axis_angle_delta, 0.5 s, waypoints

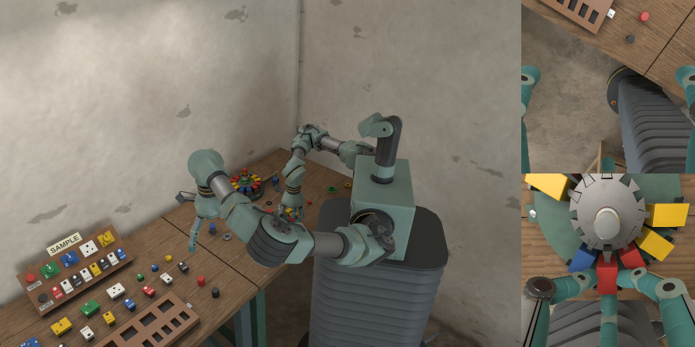R 327 -195 83, 0 0 -100, -87 -49 0, 18, tips 0 -19 146, 15 9 146, -12 8 145. L 489 262 380, 0 0 -100, 50 -86 0, 142, tips 0 82 147, 71 -41 147, -71 -41 147. Base. Camera 144 1078 1159, 20 -81 -55, -97 -23 -2

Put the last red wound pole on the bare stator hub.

right position: 0.0 -0.1 -0.7; gripper: 0.4; thumb: 0.1 1.1 -0.5; index: -1.0 -1.0 -0.6; middle: 0.7 -0.3 -0.4
left position: 0.0 0.0 0.0
base: 0.0 0.0 0.0
